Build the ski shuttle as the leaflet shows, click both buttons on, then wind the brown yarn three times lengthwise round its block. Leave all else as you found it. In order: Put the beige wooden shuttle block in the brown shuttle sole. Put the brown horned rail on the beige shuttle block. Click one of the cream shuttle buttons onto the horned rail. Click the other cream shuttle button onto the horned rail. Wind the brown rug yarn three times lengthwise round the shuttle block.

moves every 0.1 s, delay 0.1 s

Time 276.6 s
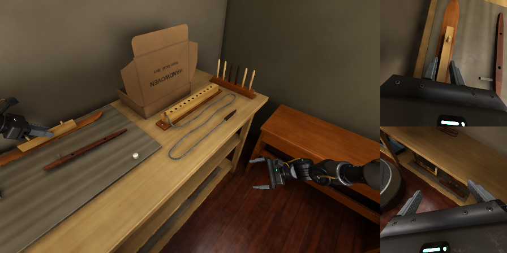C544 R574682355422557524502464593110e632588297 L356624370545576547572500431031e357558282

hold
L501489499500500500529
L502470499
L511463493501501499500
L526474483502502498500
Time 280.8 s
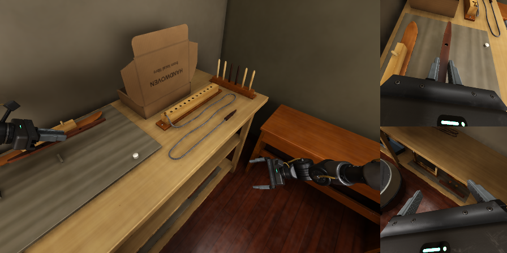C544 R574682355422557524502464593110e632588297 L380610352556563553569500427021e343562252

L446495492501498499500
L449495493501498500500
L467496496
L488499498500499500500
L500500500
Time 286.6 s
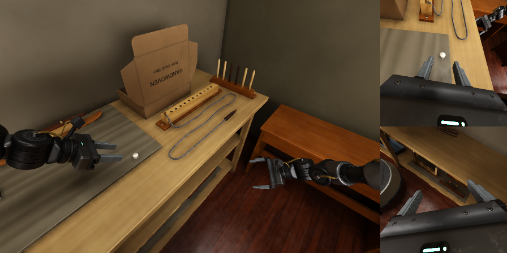C544 R574682355422557524502464593110e632588297 L439615337561565546560500420044e349570267

L522526518
L523527519
L518523514
L512518508
L506511505
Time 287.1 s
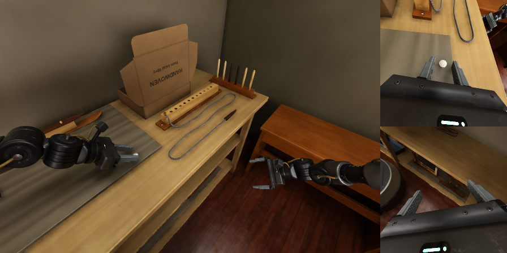C544 R574682355422557524502464593110e632588297 L449627345561565545560500420042e356579276

hold
hold
hold
L500499499500500500460
L500500500500500500460
L500500500500500500460
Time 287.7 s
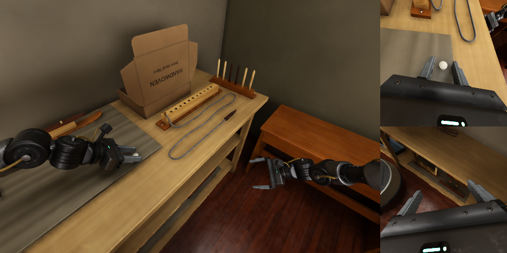C544 R574681355422557524502464593110e632588297 L450628345561565545560500420041e357580277

hold
L500500500500500500474
L499500500
hold
hold
hold
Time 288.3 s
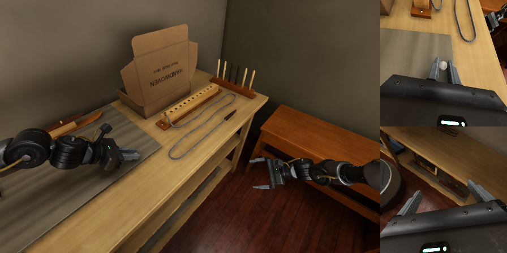C544 R574682355422557524502464593110e632588297 L450628345561565546560500420019e357580277

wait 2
L500482500
L497465501500499500500
L485461504500496500500
L472469508500493500500
L458481512500489500500e485482481
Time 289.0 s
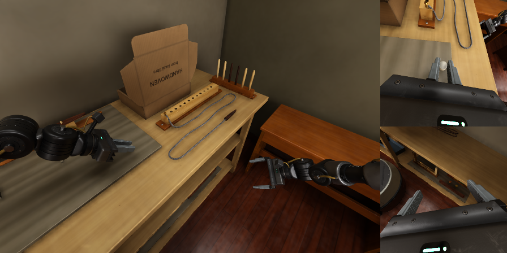C544 R574682355422557524502464593110e632588297 L444615347558565549564500423019e354572275

L450491515500487500500e485487477
L446496516500485500500e486490476
L446497516500485500500
L446496516500486500500
L446496516500486500500
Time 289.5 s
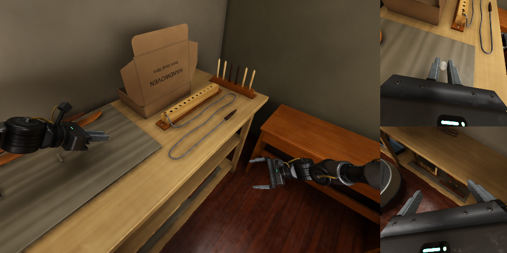C544 R574681355422557524502464593110e632588297 L417611355545565561581500441019e347566264

L446497515500485500500
L446497515500485501500
L446497515500486501500
L446496515500486500500
L446497515500486500500
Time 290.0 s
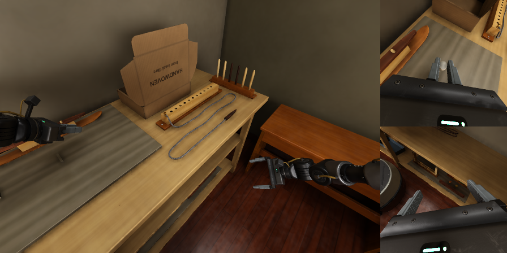C544 R574681355422557524502464593110e632588297 L389609363528565570593500463019e345564257

L445496514500485500500
L446496514500485501500
L450497513500486501500
L468498509500491500500
hold
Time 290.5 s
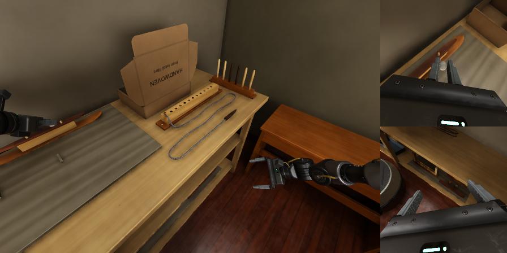C544 R574681355422557524502464593110e632588297 L364608370511565575599500485019e345564257

hold
hold
hold
L501502511
L503504521e507500519
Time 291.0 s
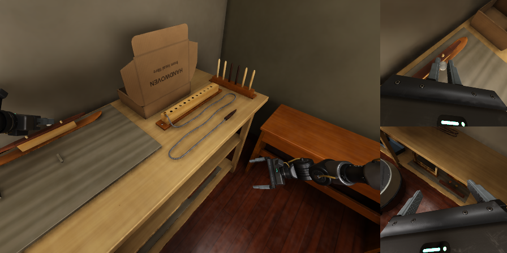C544 R574681355422557524502464593110e632588297 L364608371511565575599500486019e345564258

L504505527
L504505525
L503506515
L501506505
L499507500
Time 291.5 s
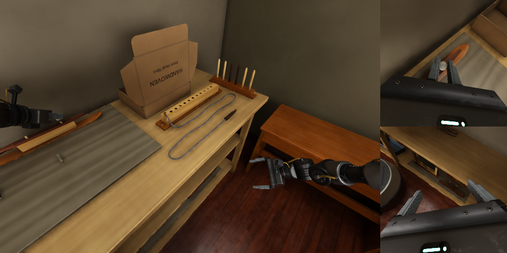C544 R574681355422557524502464593110e632588297 L366611381511565575599500486019e349565267

L500507500
L501507500
L501507500
L500508499
L500509500
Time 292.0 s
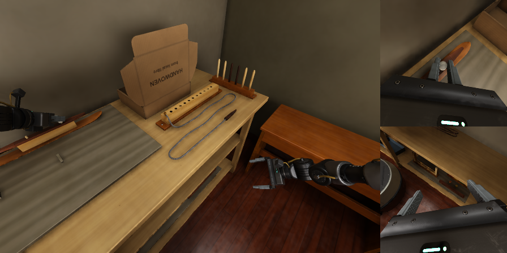C544 R574681355422557524502464593110e632588297 L365615381511565575599500486019e349567267

L500509500
L500511500
L500514500
L500518500
L500521500
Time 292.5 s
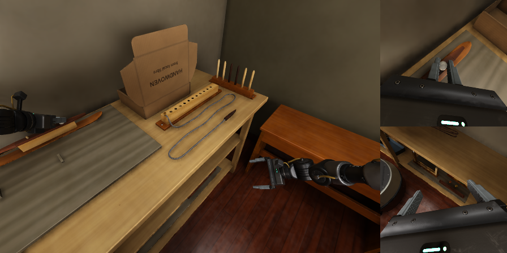C544 R574681356422557524502464593110e631588298 L365616382511563577599500486019e348568267

L500524500
hold
hold
L500524500
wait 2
L500516500
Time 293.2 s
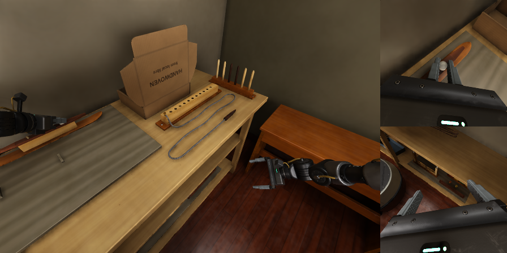C544 R574681356422557524502464593110e631588298 L365616382511562578599500486019e348569267

L500508500
L500500500
L500493500
L500491500
hold
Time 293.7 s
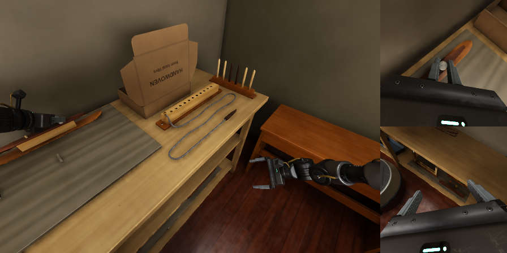C544 R574681355422558524502464593110e632588297 L366614381511565575599499486019e349567267

hold
L500499500
hold
R499500490500504502500 L500502500
R497500474499510505500 L501506499
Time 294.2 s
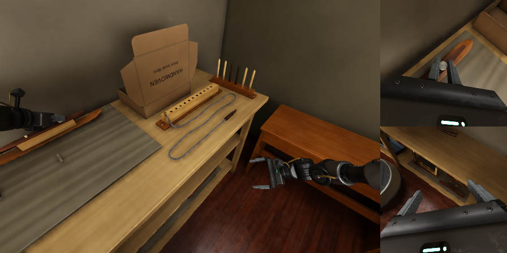C544 R574681354422557525504464593110e633588296 L366614381511565575599499486019e349567267

R495500460498516507500 L501506499500500501514
R495500456497518508500 L500503499
R495500456497518509500 L506495498501500500529
R495500457498518509500 L518483494501499500500
R495500457498517509500 L532482491502498500500
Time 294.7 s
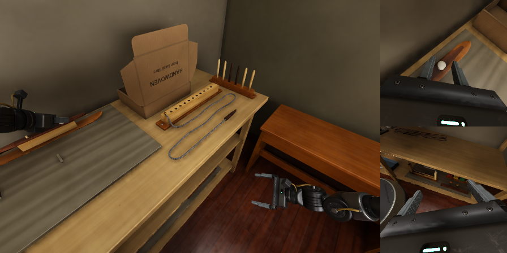C544 R571681333425548546536471589110e643591278 L369613380510565575599500486048e349566266

R496500456498517509500 L543492488502498500500
R496501456498518509500 L549504487502498499500
R495501456497518509500 L551508486502497499500
R495501457497518509500e495523477 L551508486502497500500
R496501456498517508500 L551507486502497500500
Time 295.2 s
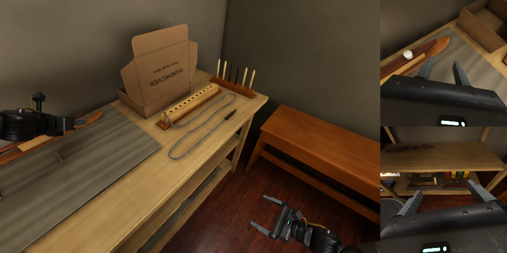C544 R569682310437540566566483573110e644600264 L393613373507562578600500491048e350569268

R496502456498517508500 L540506489
R496501456498518509500 L521504494
R496501455498518509500e486530457
R496501455498518508500e485527446 Le499496500
R498501465499514506500e488518453
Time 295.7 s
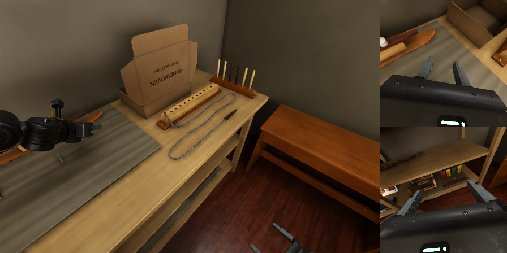C544 R567682287455535582587497549110e638614244 L404615370506561579600500493048e352571272

R500501482499507503500e493508474
R500501496500502501500
R499500501
hold
B500500501
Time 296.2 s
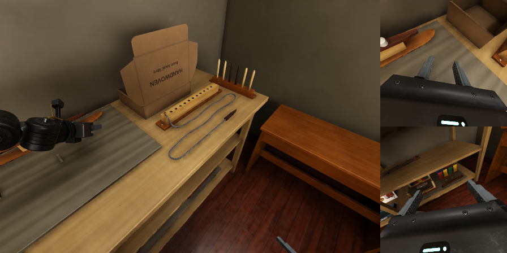C544 R567682283459534585590500544110e636616238 L403615370506561579600500493048e352571272

B500500507
B500500520
L499500500 B501500535
L498500499 B501500548
L498500499 B500500559
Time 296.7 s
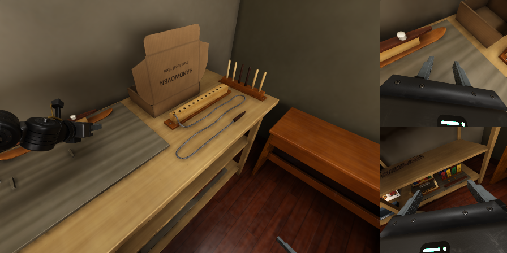C544 R567682283459534585590500544110e636616238 L403615370505561579600500493048e352571272

R500500501 B500500566
L499499498 B501500569
B501500572
R499500500 B501500573
B501500568
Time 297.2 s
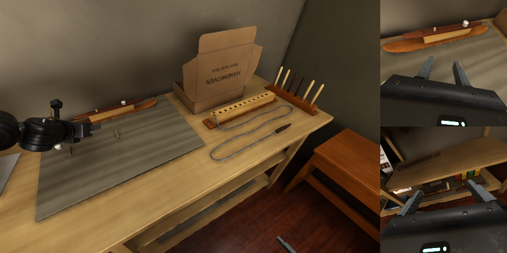C544 R567682283459534585590500544110e636616238 L403615370506561579600500493048e352570271

B501500561
R501500500 B501500552
L501500501 B501500541
L501500501 B501500527
L502500501 B501500513
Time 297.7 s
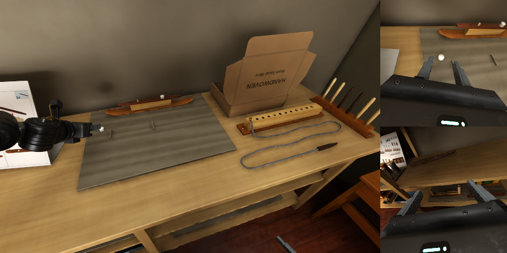C544 R567682283459534585590500544110e636616238 L403615370506561579600500493048e352571272

R501500499
L502500501
hold
hold
L503511513500500500484
